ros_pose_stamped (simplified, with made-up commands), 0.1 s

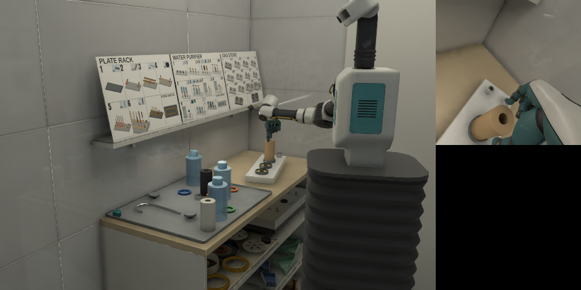R 334 -764 171, -1 -2 -100, -8 -100 2, 42, tips 15 8 125, 15 86 125, 6 44 73, -10 41 65, -21 39 58. Base. Camera 181 1402 654, 19 -95 -24, -98 -20 0
pose: {position: {x: 0.3343, y: -0.7638, z: 0.1713}, orientation: {x: 0.999, y: -0.040, z: -0.004, w: 0.008}}
gripper: {position: 0.0416}
thumb: {thumb_x: 0.0154, thumb_y: 0.0079, thumb_z: 0.1246}
index: {index_x: 0.0153, index_y: 0.0856, index_z: 0.1254}
middle: {middle_x: 0.0060, middle_y: 0.0435, middle_z: 0.0734}
ring: {ring_x: -0.0103, ring_y: 0.0405, ring_z: 0.0646}
little: {little_x: -0.0214, little_y: 0.0388, little_z: 0.0585}
base: {forward: 0.0000, left: 0.0000, turn_left: 0.000}

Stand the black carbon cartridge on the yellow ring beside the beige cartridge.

pose: {position: {x: 0.3630, y: -0.7240, z: 0.1875}, orientation: {x: 1.000, y: -0.027, z: -0.004, w: 0.008}}
gripper: {position: 0.0414}
thumb: {thumb_x: 0.0153, thumb_y: 0.0080, thumb_z: 0.1246}
index: {index_x: 0.0152, index_y: 0.0855, index_z: 0.1254}
middle: {middle_x: 0.0060, middle_y: 0.0436, middle_z: 0.0736}
ring: {ring_x: -0.0103, ring_y: 0.0404, ring_z: 0.0661}
little: {little_x: -0.0207, little_y: 0.0388, little_z: 0.0597}
